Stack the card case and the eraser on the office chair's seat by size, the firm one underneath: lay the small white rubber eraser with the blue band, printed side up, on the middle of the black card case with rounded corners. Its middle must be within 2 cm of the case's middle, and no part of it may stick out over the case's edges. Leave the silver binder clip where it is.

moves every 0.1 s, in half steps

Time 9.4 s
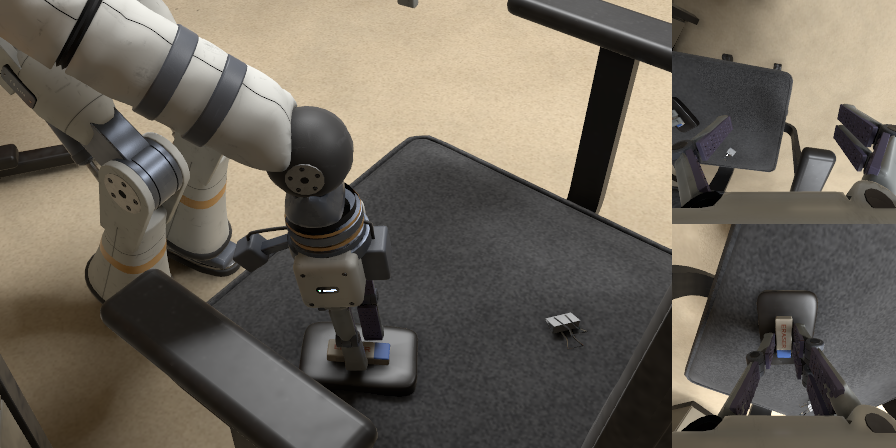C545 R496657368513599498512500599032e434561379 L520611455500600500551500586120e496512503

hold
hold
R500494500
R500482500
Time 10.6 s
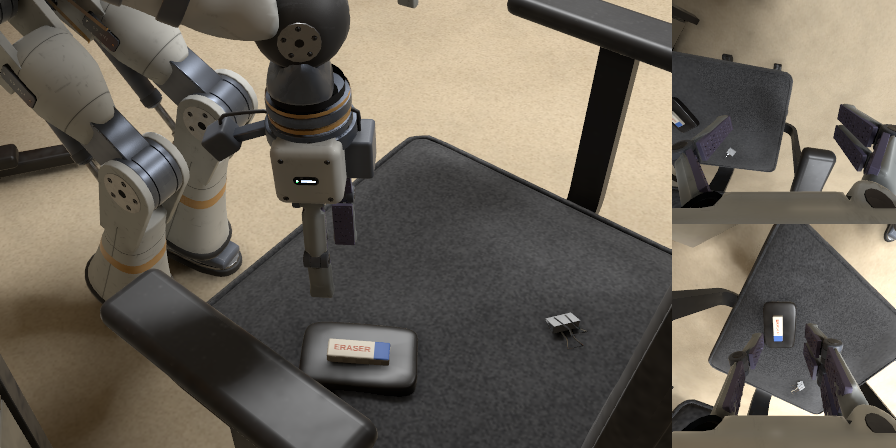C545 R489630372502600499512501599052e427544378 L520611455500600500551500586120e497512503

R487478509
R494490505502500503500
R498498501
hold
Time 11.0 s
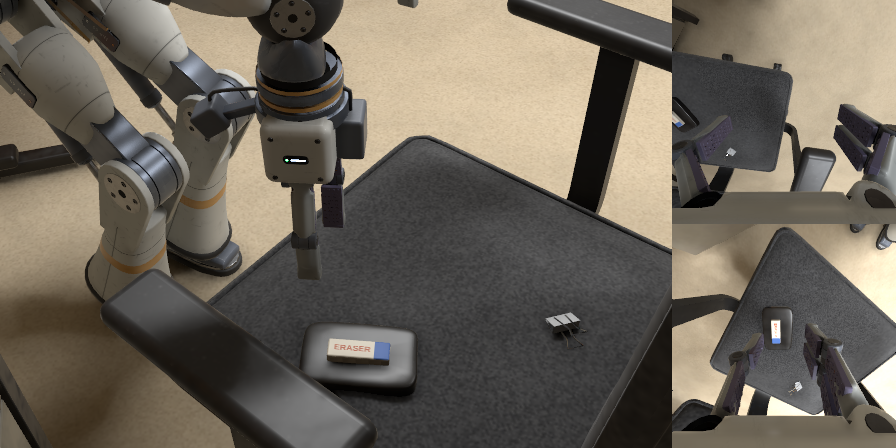C545 R488627374500600500512500599052e426542377 L520611455500600500551500586120e497512503

hold
hold
hold
hold
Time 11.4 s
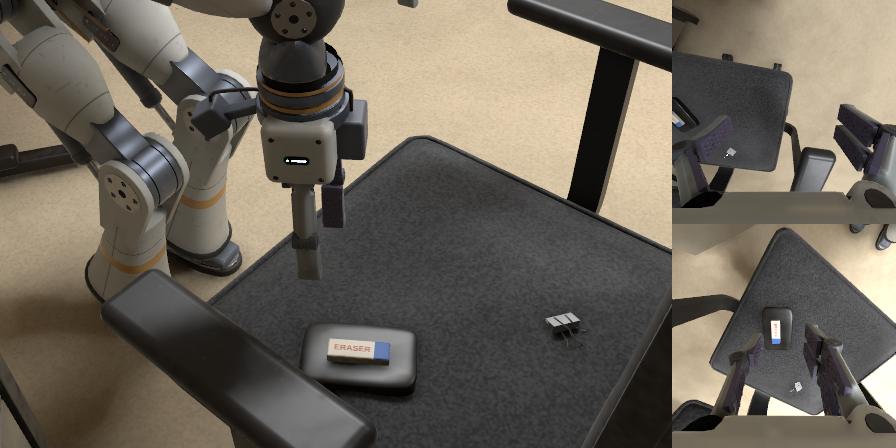C545 R488627374500600500512500599052e426542378 L520611455500600500551500586120e497512503

hold
hold
hold
hold
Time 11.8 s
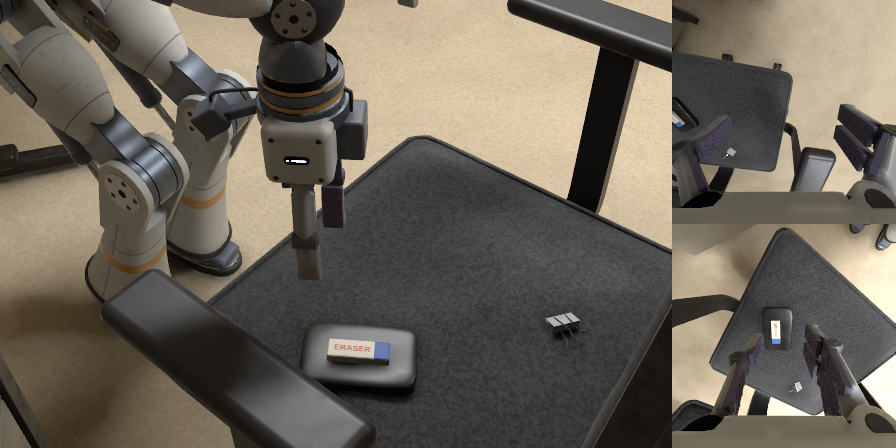C545 R488627374500600500512500599052e426542378 L520611455500600500551500586120e497512503

done
